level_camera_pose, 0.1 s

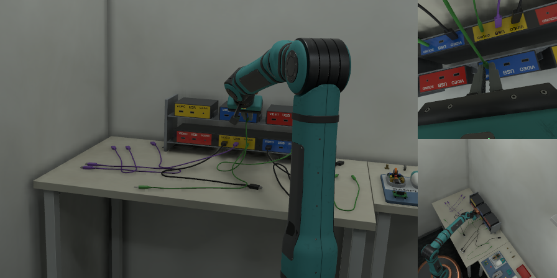R 151 392 1850, 18 61 77, -97 0 24, 9. Camera 565, 1 25 97, 100 -4 0
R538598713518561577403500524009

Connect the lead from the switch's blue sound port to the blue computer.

R538599713518561577403500524000
